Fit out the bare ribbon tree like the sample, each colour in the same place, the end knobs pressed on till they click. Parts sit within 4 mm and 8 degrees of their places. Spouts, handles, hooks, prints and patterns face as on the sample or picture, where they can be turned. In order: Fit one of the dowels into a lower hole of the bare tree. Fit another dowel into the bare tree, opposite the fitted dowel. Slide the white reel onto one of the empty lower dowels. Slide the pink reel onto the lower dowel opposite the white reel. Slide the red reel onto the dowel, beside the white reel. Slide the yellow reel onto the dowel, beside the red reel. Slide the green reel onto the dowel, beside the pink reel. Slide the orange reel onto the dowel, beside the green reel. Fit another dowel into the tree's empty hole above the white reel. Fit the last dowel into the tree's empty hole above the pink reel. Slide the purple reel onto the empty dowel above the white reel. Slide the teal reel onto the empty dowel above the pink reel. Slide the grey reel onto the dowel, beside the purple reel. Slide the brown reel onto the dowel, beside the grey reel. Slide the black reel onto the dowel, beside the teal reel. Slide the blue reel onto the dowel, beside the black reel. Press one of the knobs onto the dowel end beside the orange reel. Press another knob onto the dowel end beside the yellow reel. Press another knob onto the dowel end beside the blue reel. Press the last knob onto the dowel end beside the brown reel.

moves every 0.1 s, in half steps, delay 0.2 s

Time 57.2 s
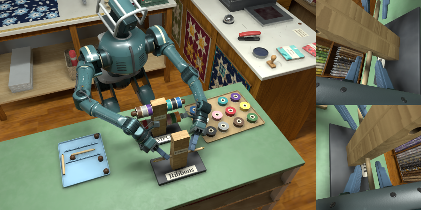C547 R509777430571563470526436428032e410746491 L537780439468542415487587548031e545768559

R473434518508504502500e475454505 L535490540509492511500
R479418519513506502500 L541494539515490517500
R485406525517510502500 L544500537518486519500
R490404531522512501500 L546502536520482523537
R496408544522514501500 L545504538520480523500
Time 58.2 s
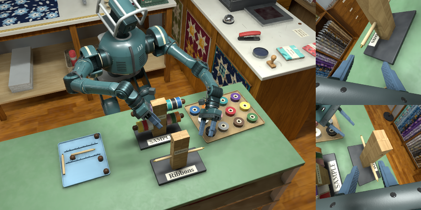C547 R502737451565572476510461408054e403721497 L558778462475555420446560559068e563771577

R507480600518522494500 L533502569515474521500
R508490602515524494500 L532502571515474521500
R512500604513526495500e486458524 L532502574515474521500
R513508601513526495500e494456526 L530504575514474520500
R514516600510526494500 L529500578514472520500
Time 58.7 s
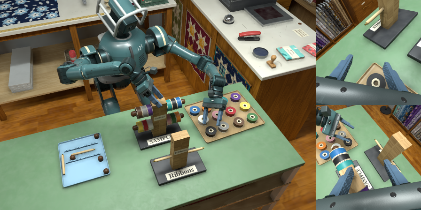C547 R503732475563573473490474404069e398713500 L566779479482561423425542551068e571772590

R515524598509528495500 L528502581513472518500e519502565
R518528594507530496500 L529502582513470518500
R519530588505532497500 L531502581512470516500
R521534580505534497500 L533502580514470515500
R524532574503536498500 L533502580513470514500
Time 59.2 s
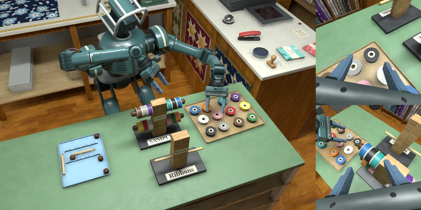C547 R508738503557572461461482410069e403699510 L575779503493568427407521529068e577771612

R524530558502534499500 L533502576511470512500
R522526545500532500500 L530502568509472511500
R517518529500524500500 L522502550508478509500
R512510516500516500500 L515502533506486506500
R506504506
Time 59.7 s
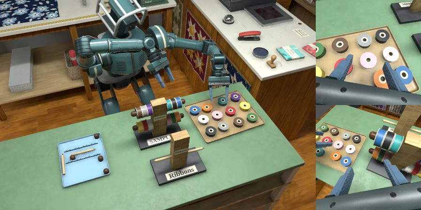C547 R514745518544572447437483424069e421691522 L583780521503574433401509505068e579767628

L502500503
hold
hold
B500501498
B501506494
B502514488
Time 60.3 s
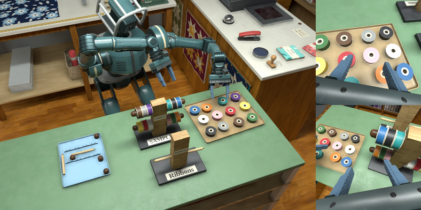C547 R515745518543572445434483426069e423691523 L583780523504575434400508502068e579766629

B503522482
B503527477
B504531473
B505533471
B505533470
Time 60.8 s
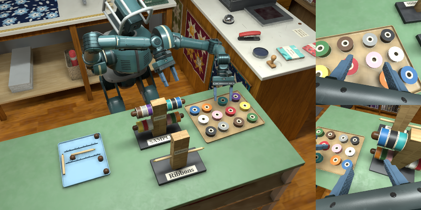C547 R519745518539572443430483431069e428691529 L588780518500575434401508510068e591766624

B504531472
B504528474
B503524479
B502518484
B501511491
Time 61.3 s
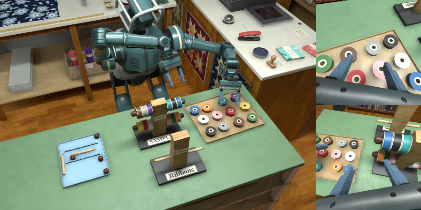C547 R525745516533572439423483438069e434691536 L594780510493575434402508519068e605766616

hold
hold
hold
hold
hold
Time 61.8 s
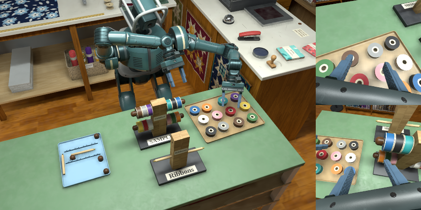C547 R526745516532572439422483440069e437691538 L595780508492575434403508521068e610766613

R512506500
R528516500500498496500
R551532496500498493500
R566546490502498492500
R573558483504500491500
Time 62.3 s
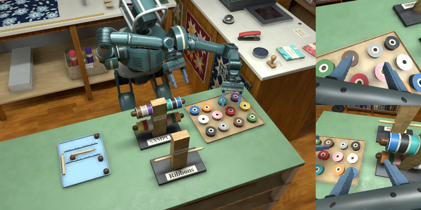C547 R532749516534571439422485439069e442693537 L595780508492575434403508521068e610766613

R572566477504502491500
R565574472504506491500 L501500506
R555580468507508492500 L505502516501498502500
R547586466509512495500e558556489 L508502530499494503500
R541590467510514497500e558560492 L512504541499492503500
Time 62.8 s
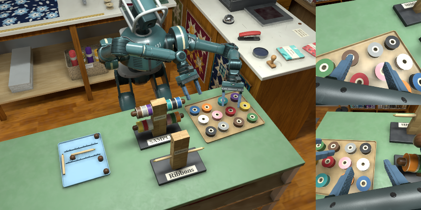C547 R550767509537571441419494442069e459705533 L595780510492575435402508521068e611766615

R534588471511514498500e552562493 L512504541501494502500
R529580474511514498500e541568488 L510504529501496502500
R519560482507512500500e528564484 L505502516
R511540491504508500500
R505520497
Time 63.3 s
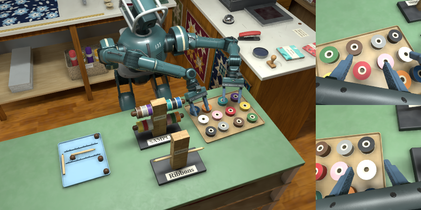C547 R558787502531576443413499451069e470718531 L598781518494575434401506516068e612762624

hold
hold
hold
R499498498500500500495
hold
R500500500
